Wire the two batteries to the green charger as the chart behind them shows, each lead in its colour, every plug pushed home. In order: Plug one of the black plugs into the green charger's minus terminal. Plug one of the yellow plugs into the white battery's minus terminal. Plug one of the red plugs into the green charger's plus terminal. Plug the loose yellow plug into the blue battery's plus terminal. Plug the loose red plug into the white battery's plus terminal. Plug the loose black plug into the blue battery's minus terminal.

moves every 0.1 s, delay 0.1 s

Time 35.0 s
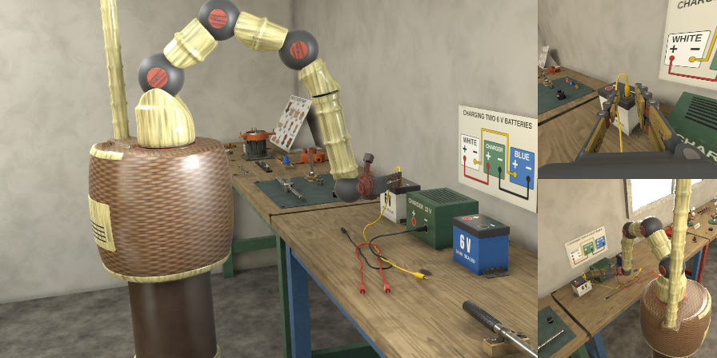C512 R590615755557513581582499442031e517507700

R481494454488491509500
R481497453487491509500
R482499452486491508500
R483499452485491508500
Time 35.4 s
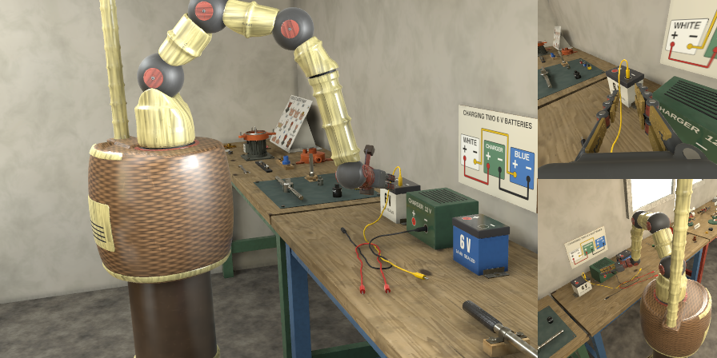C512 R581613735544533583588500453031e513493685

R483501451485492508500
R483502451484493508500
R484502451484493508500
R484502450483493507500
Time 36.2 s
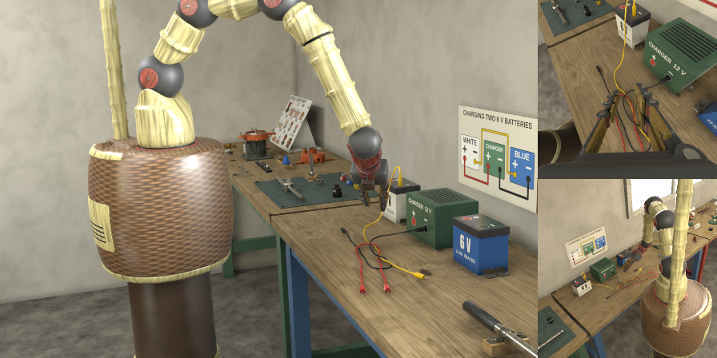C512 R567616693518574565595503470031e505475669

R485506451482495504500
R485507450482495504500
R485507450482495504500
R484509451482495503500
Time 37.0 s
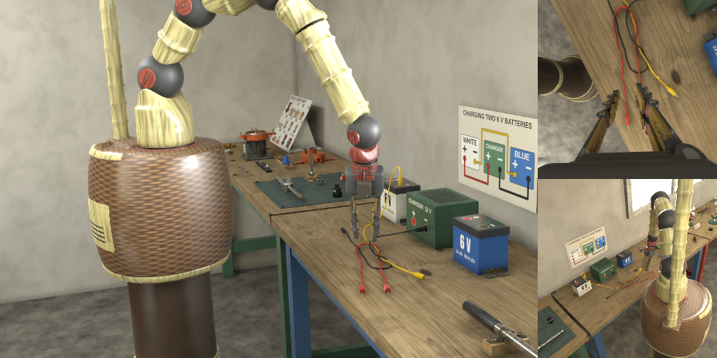C512 R554625650502598522598502482031e501470662

R490521466485496501500
R493519475488496500500
R496514484491497500500
R497508492494499500500
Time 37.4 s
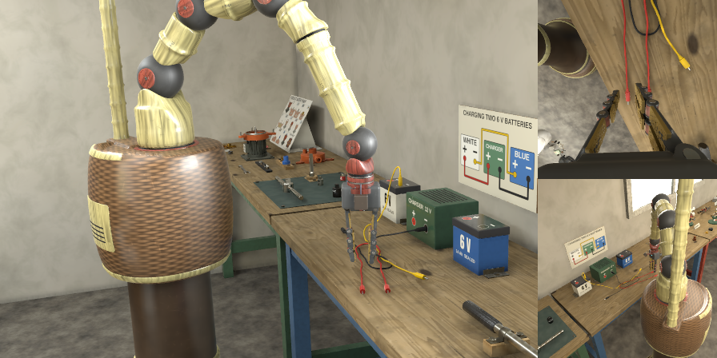C512 R549634635500600502599500487031e503475659

R499503497
hold
hold
hold
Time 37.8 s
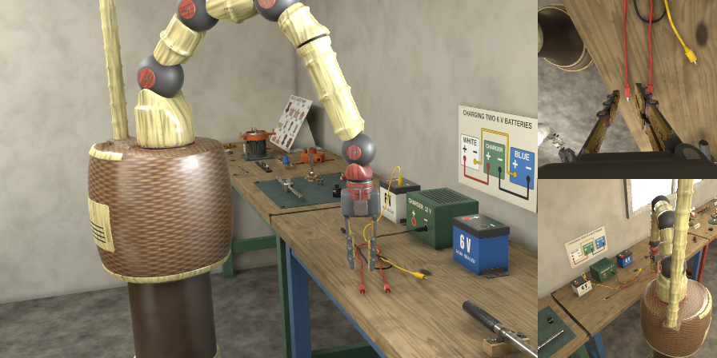C512 R549637632500600497599500488031e503477659

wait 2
R498498501
hold
R499498501
hold
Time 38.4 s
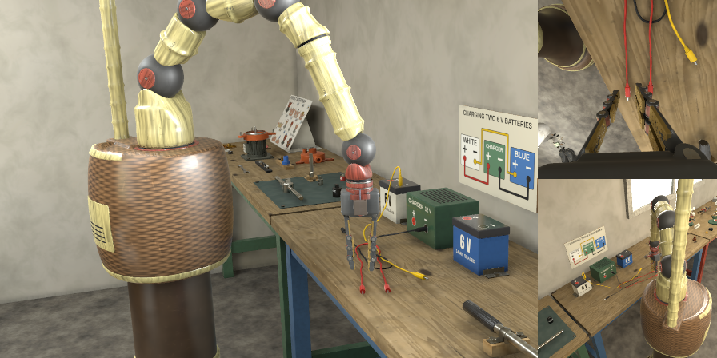C512 R549637632500600497599500488031e503477659

hold
R498501500500500500492
R498506499
R498513498
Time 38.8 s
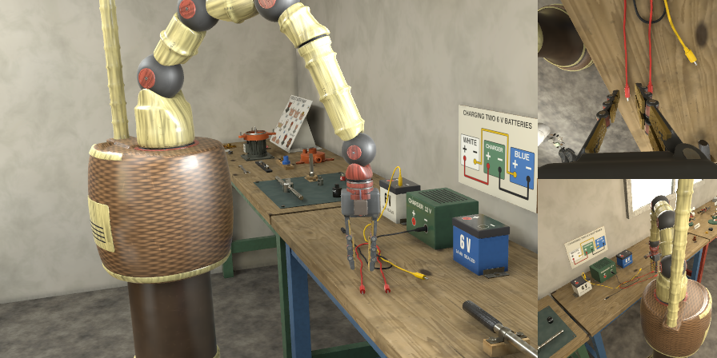C512 R549637632500600497599500488031e504477659

R498518498
R498519498
R498518499
R498514500
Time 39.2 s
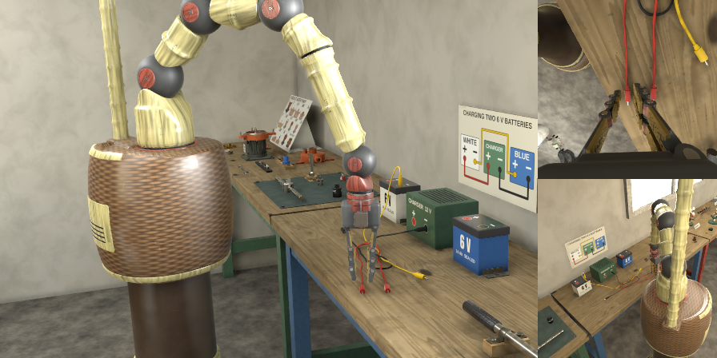C512 R548645631499600497599500488023e506484658

R499509500
R499505500
hold
R499499500
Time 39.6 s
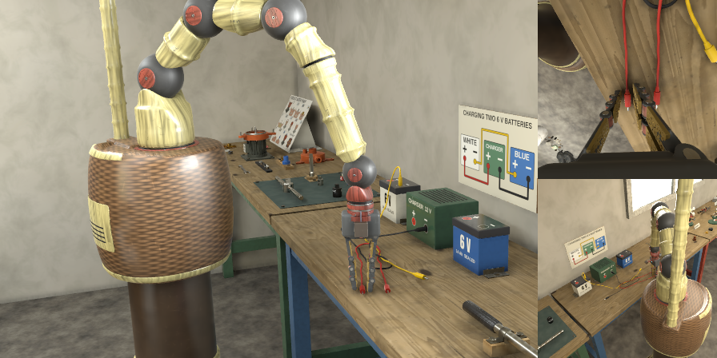C512 R548650631499600497599500488023e507488657

hold
R499499501499500500477
hold
hold
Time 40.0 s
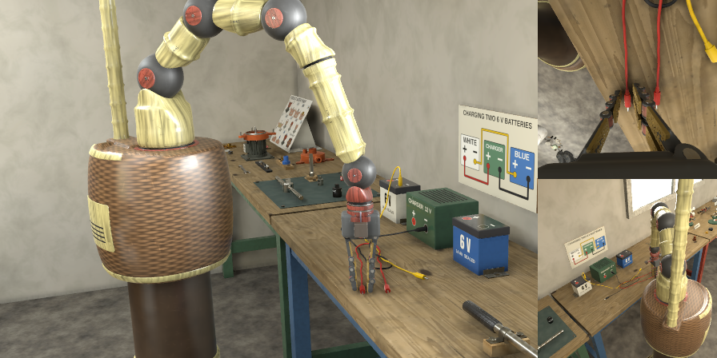C512 R548651631500600496599500488023e507488657

hold
hold
hold
R498498500
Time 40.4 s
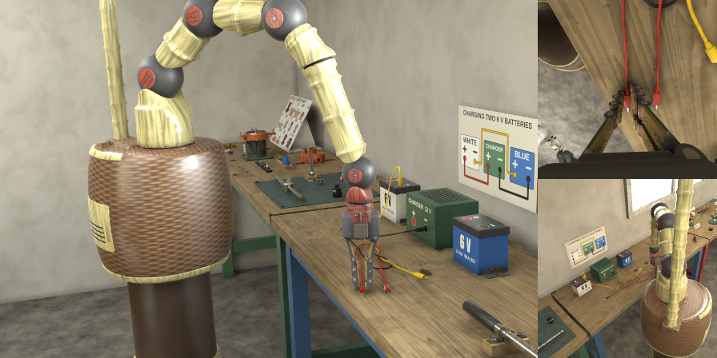C512 R549651631500600496599500488012e507488657

hold
hold
hold
R499496500
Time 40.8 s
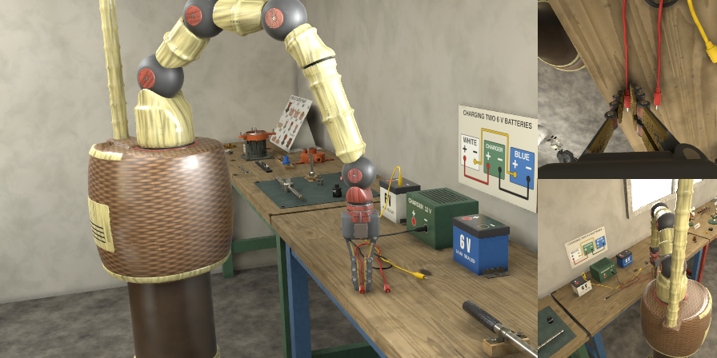C512 R548651631499600496599500488011e507488657

R499494500
R499488501500498500500
R499481501500496500500
R500475504500492500500
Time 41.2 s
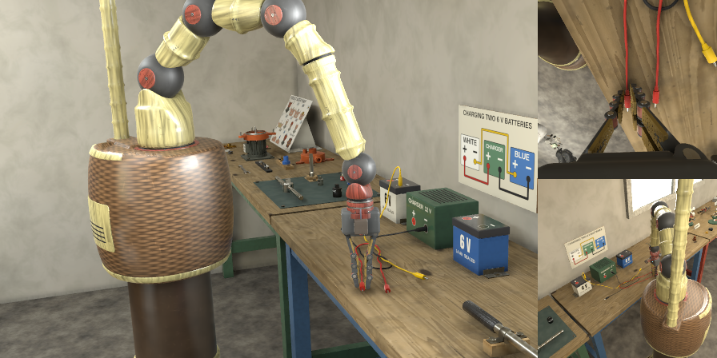C512 R548646631500600496600500491011e506484658

R502471508501488500500
R503473516501484500500
R506479523500482500500
R508486530500481500500
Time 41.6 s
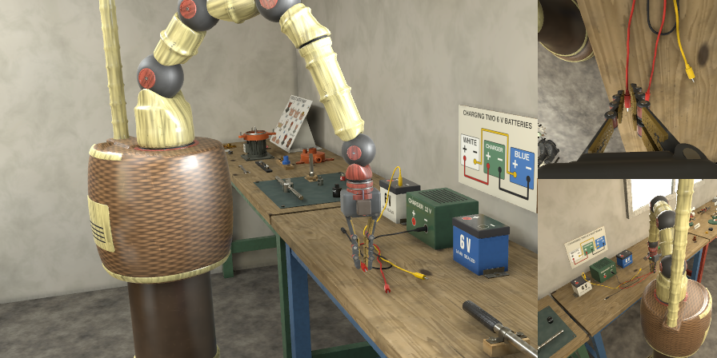C512 R550636638501600496599500513011e504475663

R510491534500481500500
R510495536501481500500
R510497536501481500500
R511497536501481500500
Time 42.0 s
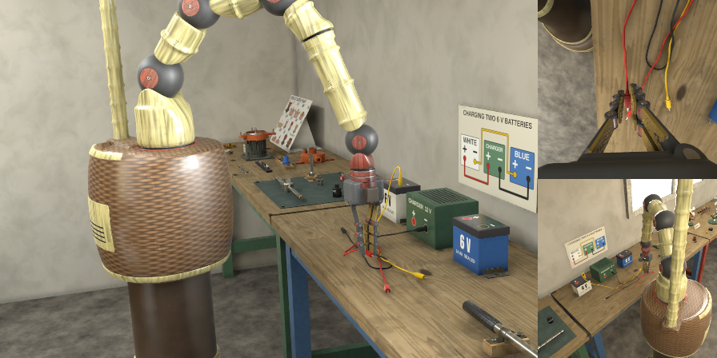C512 R555634651501600496593500538011e506473671

R511498536500481500500
R511498536500481500500
R510499537501481499500
R511499537501481499500
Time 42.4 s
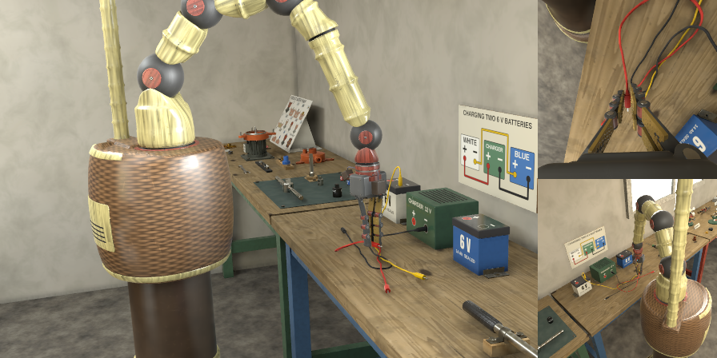C512 R560634667502600496578501563011e510473681

R511499536501481500500
R512499536500481500500
R512500536500481500500
R511500536501481500500
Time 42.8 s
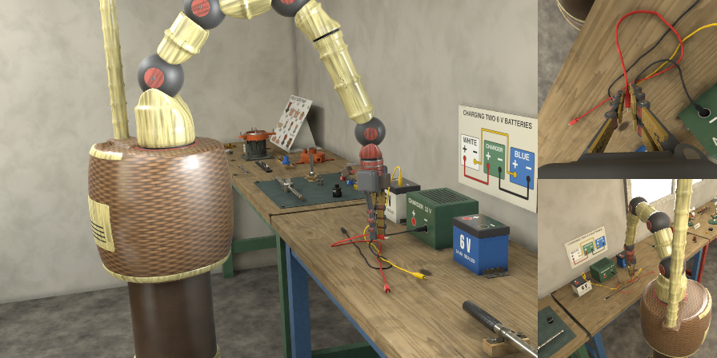C512 R567634685503600497553501585011e513474693

R512500536501481500500
R512500535501482499500
R513500535501482499500
R513500535501481500500
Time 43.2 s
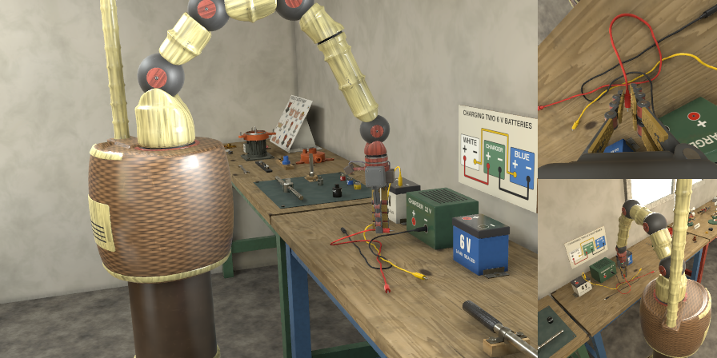C512 R572635699503600498531500595011e515476700

R514501535500481500500
R515502535500481499500
R516503534501481499500
R516503531501482500500
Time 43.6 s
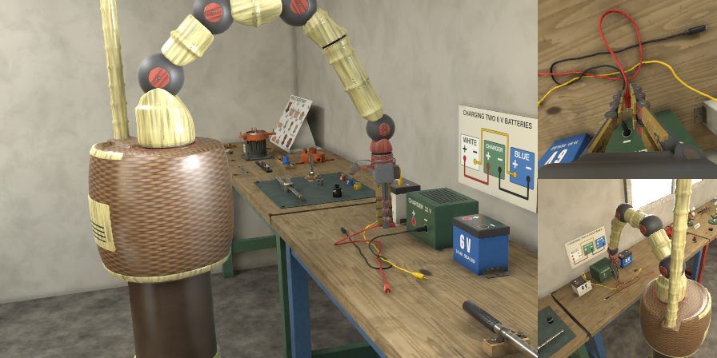C512 R579637714504600499502501600011e518480710

R516504526500484500500
R513503519500487499500
R509502512501492499500
R504500506501496500500
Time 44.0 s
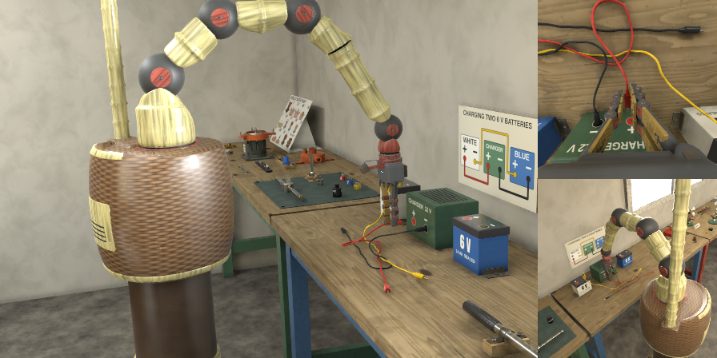C512 R586639725503600500479500598011e521486716

hold
hold
R498498500500500499500
hold
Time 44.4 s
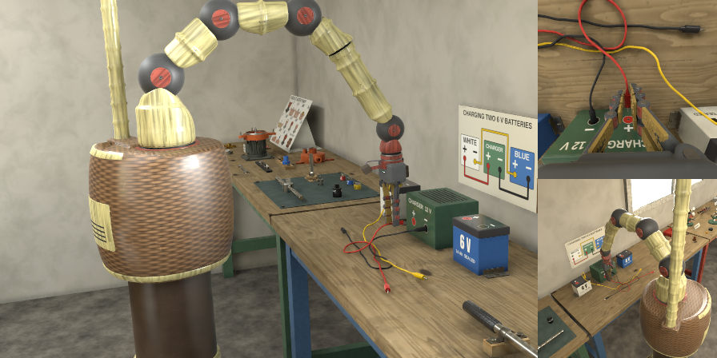C512 R587639725503600501478500598011e521487717

hold
hold
hold
hold
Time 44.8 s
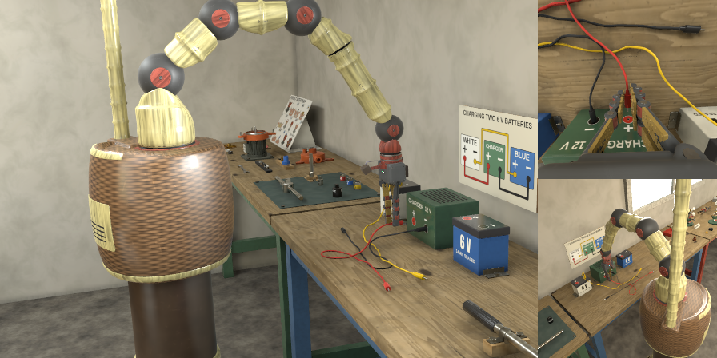C512 R587639725504600501478500598011e521486717

R500499501500499500500
R502499501
R504499501500499500500
R505498501500499500500
R504498501500499500500
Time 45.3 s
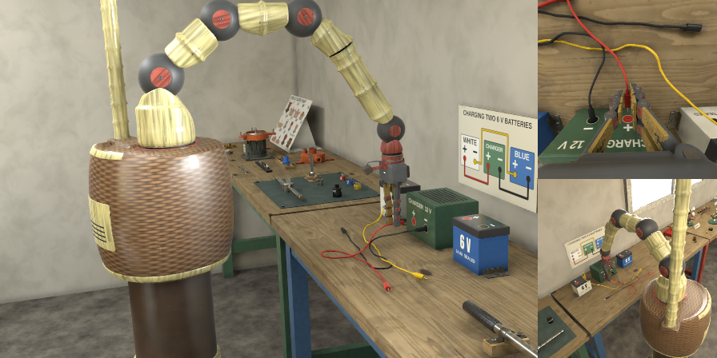C512 R589640726503600501477500597011e522488717

R503499501
R502499501
R503498501
R504498501
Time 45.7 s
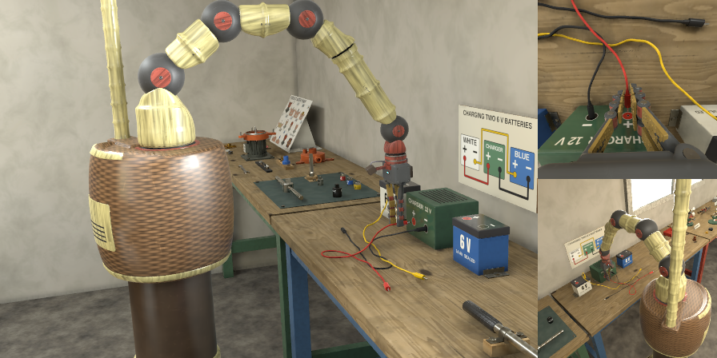C512 R591640726503600501476500597011e522489717

R504498501500499500500
R504498502
R504498502
R504498502
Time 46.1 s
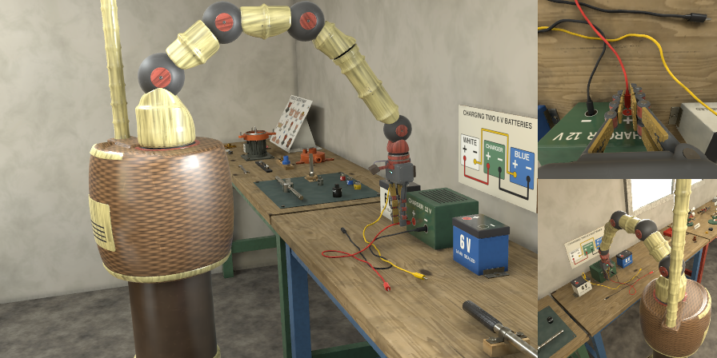C512 R593640726503600501475500597011e523490717

R506498502
R508498502500500498500
R505498501
R505497501
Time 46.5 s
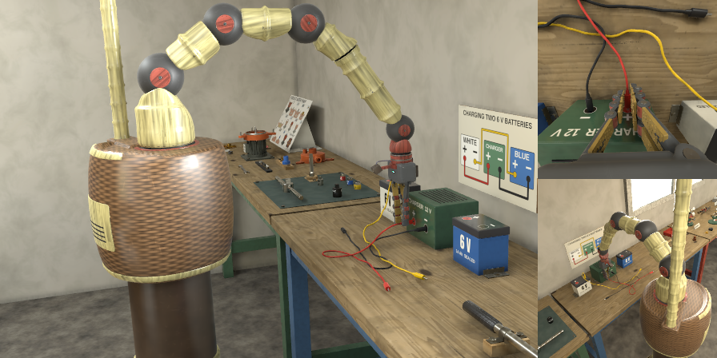C512 R594640727503600501475500597011e524492717

R506497502501500498500
R508497502501500497500
R509496502
R511496503500500496500
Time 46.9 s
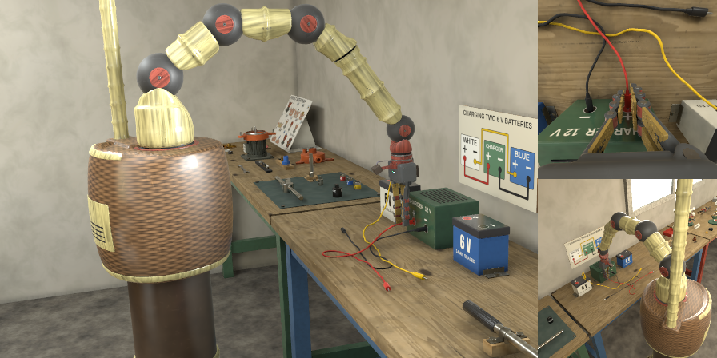C512 R595640727503600501475500597011e524492717

R512496503
R513495503
R514495504501500496500
R514495503501501495500
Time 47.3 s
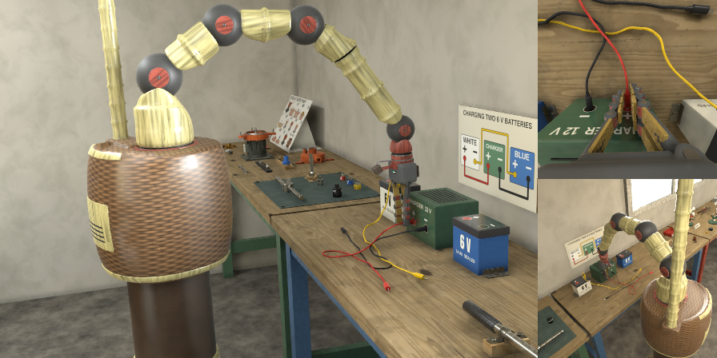C512 R596640727503600500475500597012e524493718

R512494503
R513494503
R515494504502500495500
R517493504
